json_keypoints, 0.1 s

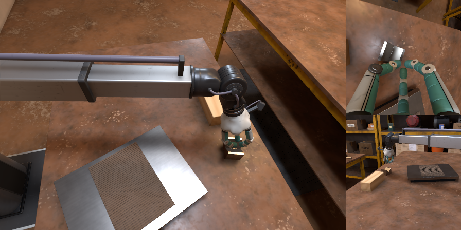R 980 -272 117, 28 -31 -91, -41 -90 18, 9, tips 0 -14 147, 10 6 147, -10 6 146. Camera 673 -483 677, 17 54 -82, 97 -24 4
{"arm": {"points": [946.5, -235.3, 226.2, 985.9, -258.9, 114.3, 973.9, -285.2, 119.5], "thumb": [0.0, -14.4, 146.8], "index": [10.3, 5.6, 146.6], "middle": [-10.3, 6.0, 146.2]}}

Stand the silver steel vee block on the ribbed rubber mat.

{"arm": {"points": [952.7, -240.9, 225.9, 996.7, -251.9, 111.9, 978.7, -298.1, 120.6], "thumb": [0.0, -24.0, 146.8], "index": [21.4, 12.6, 146.6], "middle": [-21.4, 12.0, 146.3]}}
